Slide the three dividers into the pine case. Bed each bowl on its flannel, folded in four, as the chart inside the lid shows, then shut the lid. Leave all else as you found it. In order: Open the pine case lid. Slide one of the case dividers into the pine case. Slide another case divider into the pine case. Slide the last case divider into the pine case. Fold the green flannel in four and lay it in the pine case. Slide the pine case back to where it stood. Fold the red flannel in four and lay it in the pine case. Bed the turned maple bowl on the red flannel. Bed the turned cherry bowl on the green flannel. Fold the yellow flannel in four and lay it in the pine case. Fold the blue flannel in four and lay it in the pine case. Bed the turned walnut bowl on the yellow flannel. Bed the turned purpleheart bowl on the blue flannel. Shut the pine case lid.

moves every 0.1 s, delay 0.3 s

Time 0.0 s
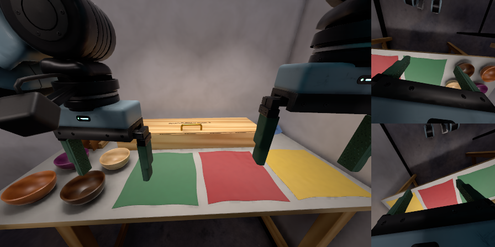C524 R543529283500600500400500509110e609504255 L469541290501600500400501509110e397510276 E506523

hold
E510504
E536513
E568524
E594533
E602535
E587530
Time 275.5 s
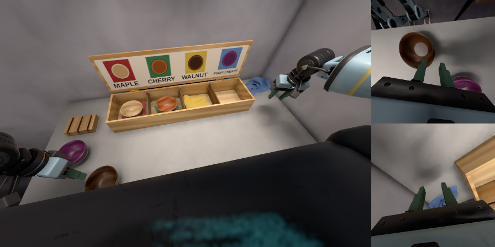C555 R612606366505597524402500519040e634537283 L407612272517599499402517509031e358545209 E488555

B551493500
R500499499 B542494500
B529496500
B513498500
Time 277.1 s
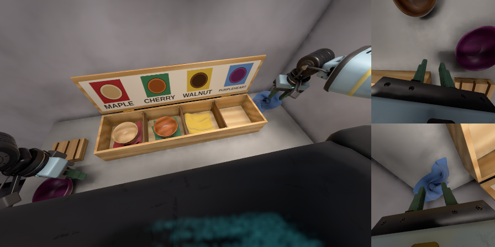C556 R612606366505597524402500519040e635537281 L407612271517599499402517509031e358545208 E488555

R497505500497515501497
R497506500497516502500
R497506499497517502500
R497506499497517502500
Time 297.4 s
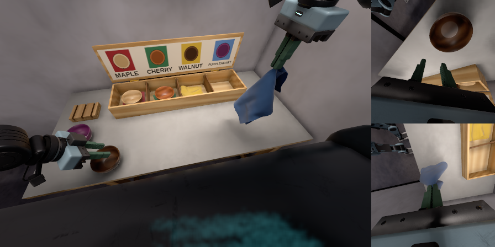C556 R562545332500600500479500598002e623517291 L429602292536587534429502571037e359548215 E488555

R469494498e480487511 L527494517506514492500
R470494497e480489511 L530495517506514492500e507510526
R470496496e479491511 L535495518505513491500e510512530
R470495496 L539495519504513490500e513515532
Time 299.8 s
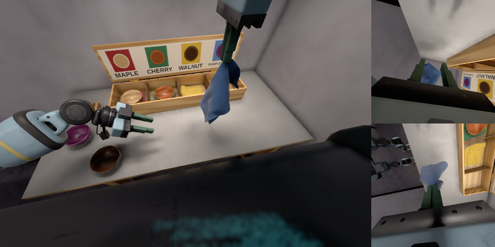C556 R525539327500600500479500598002e596505305 L468596315580557517479500598040e373565248 E488555

hold
hold
hold
hold
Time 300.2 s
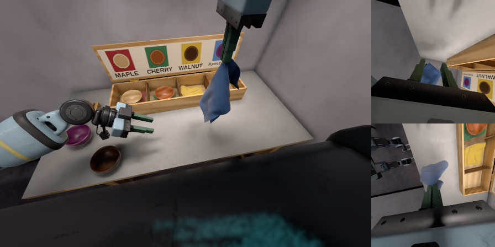C556 R525539327500600500479500598002e596505305 L468596315580557517479500598040e373565248 E488555

hold
hold
hold
hold
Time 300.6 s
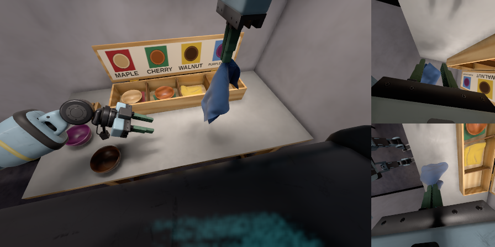C556 R525539327500600500479500598002e596505305 L468596315580557517479500598040e373565248 E488555

hold
hold
hold
hold
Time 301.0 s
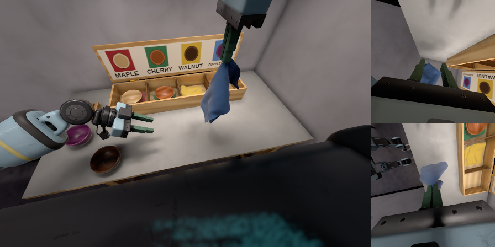C556 R525539327500600500479500598002e596505305 L468596315580557517479500598040e373565248 E488555

hold
hold
hold
hold
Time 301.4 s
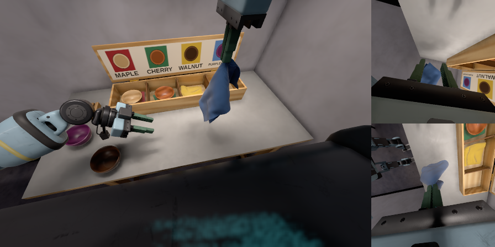C556 R525539327500600500479500598002e596505305 L468596315580557517479500598040e373565248 E488555

hold
hold
hold
hold
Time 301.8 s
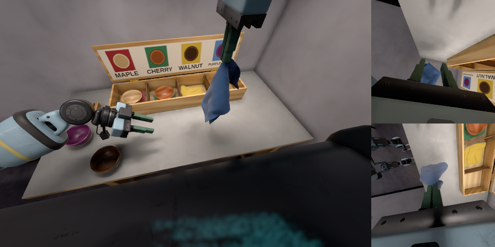C556 R525539327500600500479500598002e596505305 L468596315580557517479500598040e373565248 E488555

hold
hold
hold
hold
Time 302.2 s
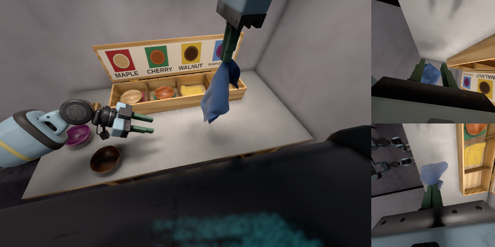C556 R525539327500600500479500598002e596505305 L468596315580557517479500598040e373565248 E488555

hold
hold
hold
hold
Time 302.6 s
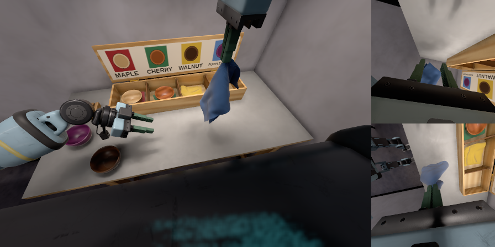C556 R525539327500600500479500598002e596505305 L468596315580557517479500598040e373565248 E488555

hold
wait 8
R500500500500497500500 L503500500500500499500
R500499500500494500500 L506500501500500498500
R500499500500490500500 L509499501501500496500
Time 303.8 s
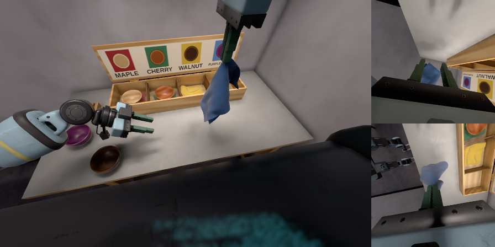C556 R525539327500600500479500598002e596505305 L468596315580557517479500598040e373565248 E488555

R500498500500486500500 L511499501501500495497
R500498500500485500500 L512499500501500495500
R500498500500486500500e499499500 L512499501501500495497
R500498500500486500500e500494497 L513499501501500495500
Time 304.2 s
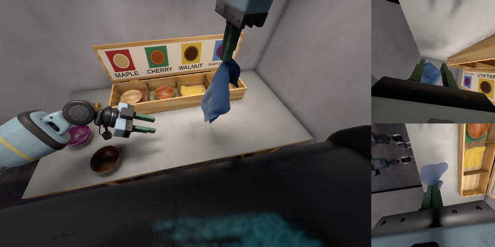C556 R525538327500600500470500595002e596505305 L470596315582555518479500598040e374567248 E488555

R500498500500485500500e499491496 L513499501501500495500
R500498500500485500500 L512499500501500495500e504505503
R500498500500486500500 L512499500501500495500e504504502
R500498500500486500500 L512499501501500495497
